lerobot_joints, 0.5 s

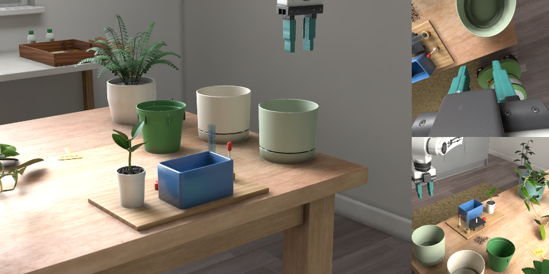R joints -46 83 88 112 -85 -93 -47, 716 -91 299, 0 -1 -100, -32 -95 1, 40. Torso joints 498. Camera -249 1175 532, 68 -68 -27, -71 -71 -1
{"j1.pos": -45.6, "j2.pos": 83.1, "j3.pos": 88.1, "j4.pos": 111.6, "j5.pos": -85.1, "j6.pos": -93.4, "j7.pos": -47.2, "grip.pos": 43, "t1.pos": 497.6}

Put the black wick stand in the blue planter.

{"j1.pos": -58.5, "j2.pos": 80.6, "j3.pos": 94.3, "j4.pos": 104.4, "j5.pos": -80.8, "j6.pos": -88.0, "j7.pos": -15.7, "grip.pos": 43, "t1.pos": 499.6}
